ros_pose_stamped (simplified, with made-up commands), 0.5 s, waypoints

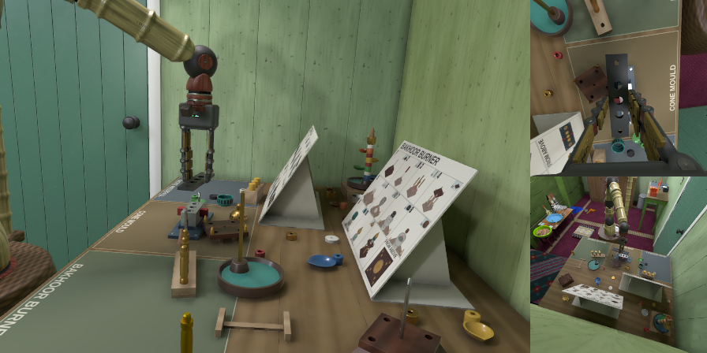R 467 245 159, -1 -1 -100, -99 12 1, 39. Base. Camera 658 -678 374, -2 97 -22, 100 3 6
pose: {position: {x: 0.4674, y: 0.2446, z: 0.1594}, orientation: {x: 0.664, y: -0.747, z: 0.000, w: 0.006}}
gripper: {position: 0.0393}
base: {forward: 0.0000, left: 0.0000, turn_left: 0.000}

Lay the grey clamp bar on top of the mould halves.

pose: {position: {x: 0.4484, y: 0.2845, z: 0.1125}, orientation: {x: 0.698, y: -0.716, z: 0.000, w: 0.004}}
gripper: {position: 0.0280}
base: {forward: -0.0001, left: -0.0001, turn_left: 0.000}
